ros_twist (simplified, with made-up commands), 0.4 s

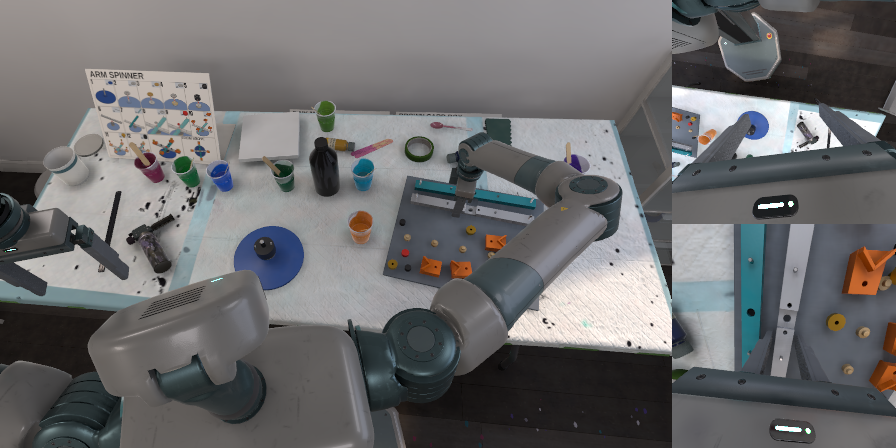R 570 -552 22, 0 0 -100, -90 44 0, 43. L 302 275 485, 0 0 -100, 0 100 0, 128. Base. Camera -55 -139 1098, 51 -3 -86, -18 -98 -7

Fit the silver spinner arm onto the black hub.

right_twist: {linear: {x: 0.000, y: 0.000, z: 0.002}, angular: {x: 0.00, y: 0.00, z: 0.00}}
right_gripper: {position: 0.000}
left_twist: {linear: {x: 0.000, y: 0.000, z: 0.000}, angular: {x: 0.00, y: 0.00, z: 0.00}}
left_gripper: {position: 0.128}
cmd_vel: {linear: {x: 0.000, y: 0.000}, angular: {z: 0.000}}
